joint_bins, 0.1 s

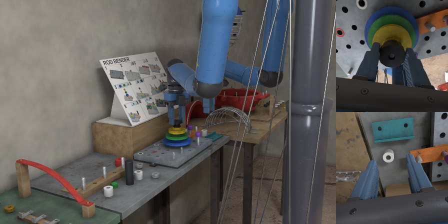R joints 10 -3 106 0 -104 -16, 413 -272 137, 0 0 -100, -11 99 0, 46. L joints -35 11 89 0 -100 -167, 427 -29 134, 0 0 -100, -38 -92 0, 40. Torso joints 822. Base. Camera -472 1233 546, 58 -78 -23, -80 -59 -2

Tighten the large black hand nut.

128 128 128 128 128 128 125 128 128 128 128 128 128 148 128 128 128 128
